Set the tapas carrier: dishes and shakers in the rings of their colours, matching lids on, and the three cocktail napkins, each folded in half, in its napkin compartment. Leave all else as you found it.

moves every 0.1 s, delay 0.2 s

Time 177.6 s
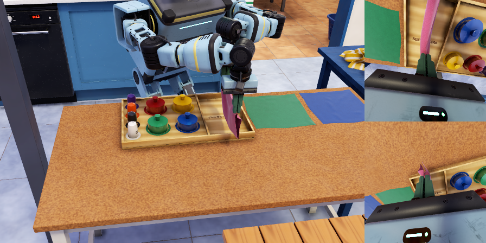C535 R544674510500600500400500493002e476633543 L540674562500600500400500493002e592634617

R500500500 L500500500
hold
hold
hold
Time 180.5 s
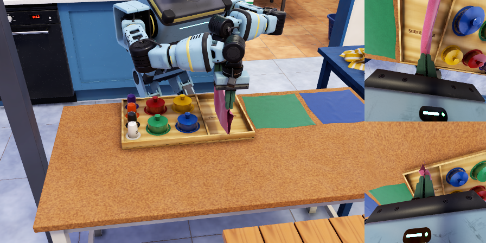C535 R536675520500600500400500491002e465635540 L532675572500600499400500491002e593632618

R487501516501499500500 L487501516500499500500
R487502517 L486502517
R487503516500499500500 L486504516501499500500
R488506514 L486507514
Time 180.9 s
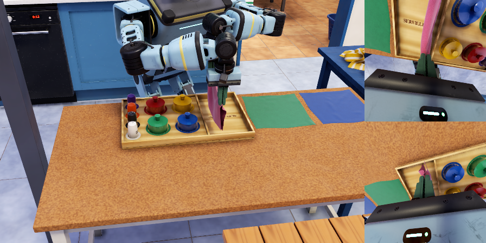C535 R532675527500600500400500490002e457637538 L527675578500600499400500490002e592633617

R489512510 L488512510
R490516507 L490515507e496505498
R493515503 L493515503e496504498
R496512500 L496513501
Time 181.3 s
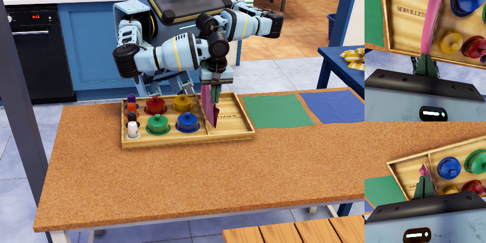C535 R526679532500600500401500489002e451639538 L521679583500600500401500489002e590635616

R498509500 L498509500
R499505500 L499505500
L499503500
hold
